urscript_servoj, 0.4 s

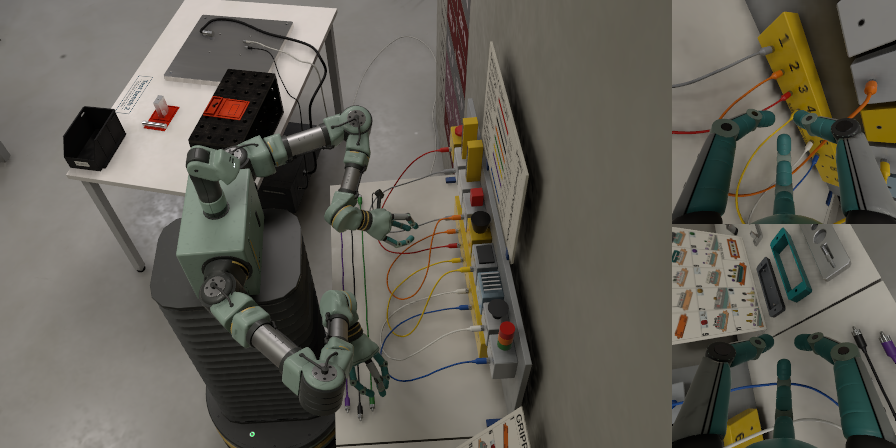R joints 103 52 -122 142 113 -145 29, 400 -381 963, 35 -64 -69, -33 60 -73, 28, tips 0 -22 147, 19 11 146, -19 11 147. L joints 93 24 -115 132 72 -125 -13, 524 113 960, 82 12 -57, 56 10 82, 26, tips 0 21 147, 18 -10 146, -18 -10 147. Torso joints 364. Base. Camera 447 -1100 2553, -7 62 -78, 99 -2 -11
servoj([1.7986, 0.9032, -2.1366, 2.4713, 1.9786, -2.5392, 0.5050]) # right
rq_move(204) # right
set_thumb([0.000, -0.022, 0.147]) # right
set_index([0.019, 0.011, 0.146]) # right
set_middle([-0.019, 0.011, 0.147]) # right
servoj([1.6301, 0.4154, -2.0093, 2.2958, 1.2548, -2.1768, -0.2290]) # left
rq_move(209) # left
set_thumb([0.000, 0.021, 0.147]) # left
set_index([0.018, -0.010, 0.146]) # left
set_middle([-0.018, -0.010, 0.147]) # left
set_torso([0.364])
set_base([0.000, 0.000, 0.0000])

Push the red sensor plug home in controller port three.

servoj([1.7713, 0.7456, -2.2989, 2.3769, 2.0874, -2.4240, 0.8459]) # right
set_thumb([0.000, -0.022, 0.146]) # right
set_middle([-0.020, 0.012, 0.147]) # right
servoj([1.5208, 0.4548, -2.1542, 2.1772, 0.7154, -1.9853, -0.3864]) # left
set_middle([-0.019, -0.010, 0.147]) # left
set_base([0.000, 0.000, 0.0004])
